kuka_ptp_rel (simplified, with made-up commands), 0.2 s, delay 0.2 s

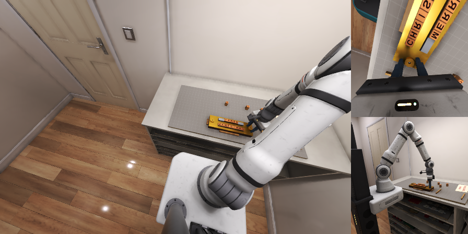R joints 28 32 123 0 26 -148, 444 -207 907, 0 0 -100, 87 49 0, 33. Torso joints 557. Base. Camera -9 168 1574, 52 14 -84, 26 -97 0

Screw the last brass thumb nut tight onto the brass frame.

PTP_REL {A1 -0.01, A2 -0.02, A3 0.00, A4 0.05, A5 0.03, A6 10.54}
GRIP(0.0)
